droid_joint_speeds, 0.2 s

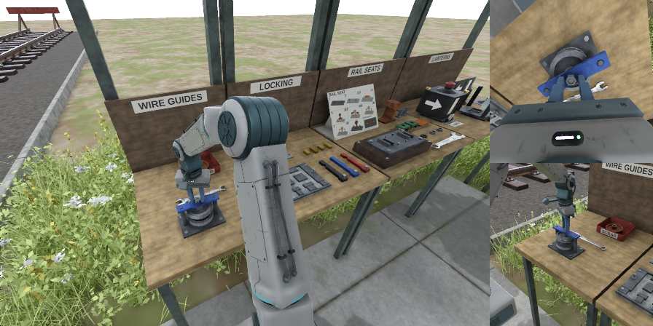R joints 18 30 24 101 -16 51 39, 571 1 928, 1 0 -100, 45 90 0, 27. Torso joints 479. Base. Camera 0 109 1505, 70 -38 -60, -48 -88 0

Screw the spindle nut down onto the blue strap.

[0.33, 0.09, 0.47, 0.00, -0.34, 0.08, -1.78, 0.76, -0.003, 0.000, 0.000, 0.00]
